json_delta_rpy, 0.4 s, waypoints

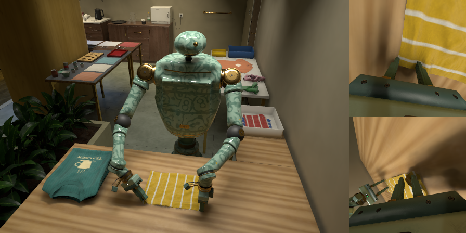R 542 -151 831, 23 67 -71, -22 -68 -71, 19. L 525 143 815, 1 -3 -100, -100 -1 -1, 44. Base. Camera 1331 146 1801, -85 -15 -51, -17 99 0

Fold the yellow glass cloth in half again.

{"right": {"position": {"x": -6.4, "y": -18.1, "z": 0.0}, "grip": 0.20}, "left": {"position": {"x": 5.5, "y": 0.1, "z": -1.4}, "rotation": {"roll": 0.0, "pitch": -0.3, "yaw": 0.2}}, "base": {"forward": 0.0, "left": 0.1, "turn_left": 0.0}}
